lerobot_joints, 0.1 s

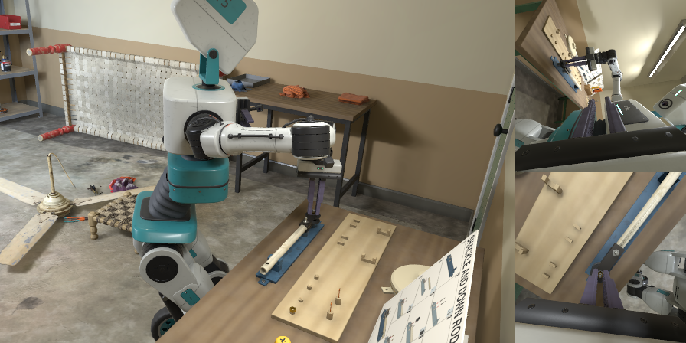R joints 109 46 -111 118 -82 77 170, 393 -182 68, 0 0 -100, -98 18 0, 12. L joints -23 33 36 140 -45 82 -145, 232 149 240, 5 -100 0, -1 0 100, 24. Torso joints 296. Base. Camera -31 -1369 701, 18 91 -38, 98 -17 6
{"right_j1.pos": 109.2, "right_j2.pos": 45.7, "right_j3.pos": -111.4, "right_j4.pos": 118.2, "right_j5.pos": -81.6, "right_j6.pos": 77.1, "right_j7.pos": 169.6, "right_grip.pos": 10, "left_j1.pos": -23.4, "left_j2.pos": 32.9, "left_j3.pos": 36.1, "left_j4.pos": 139.5, "left_j5.pos": -44.9, "left_j6.pos": 82.3, "left_j7.pos": -145.4, "left_grip.pos": 18, "t1.pos": 296.1, "forward.pos": 0.0, "left.pos": 0.0, "turn_left.pos": 0.0}

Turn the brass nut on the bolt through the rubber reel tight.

{"right_j1.pos": 109.2, "right_j2.pos": 45.7, "right_j3.pos": -111.4, "right_j4.pos": 118.3, "right_j5.pos": -81.6, "right_j6.pos": 77.2, "right_j7.pos": 169.3, "right_grip.pos": 21, "left_j1.pos": -23.4, "left_j2.pos": 32.9, "left_j3.pos": 36.1, "left_j4.pos": 139.5, "left_j5.pos": -44.9, "left_j6.pos": 82.3, "left_j7.pos": -145.4, "left_grip.pos": 18, "t1.pos": 296.1, "forward.pos": -0.1, "left.pos": 0.0, "turn_left.pos": 0.0}
